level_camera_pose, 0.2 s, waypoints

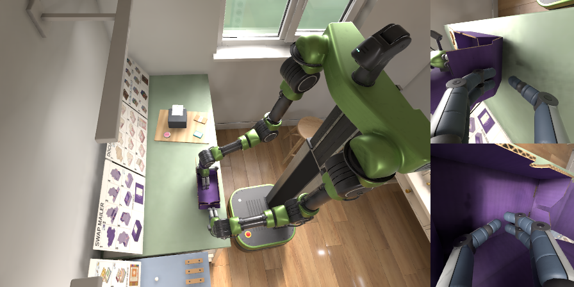R 23 1365 544, 5 83 -56, 26 -55 -79, 4, tips 0 -10 144, 12 11 147, -12 11 147. L 61 1334 377, -20 64 74, 0 76 -65, 21, tips 0 19 145, 12 -19 146, -12 -19 146. Base. Camera 1387, 5 85 52, 100 -6 0
R506841386505583444526445421004t500500500i500500500m500500500 L515833344480564574500576435021t500500500i500500500m500500500 B500500500

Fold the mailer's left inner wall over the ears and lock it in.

R506844386506583445526445421039t500465506 L515831352479565573500575434026t500504501i500498501m500499500
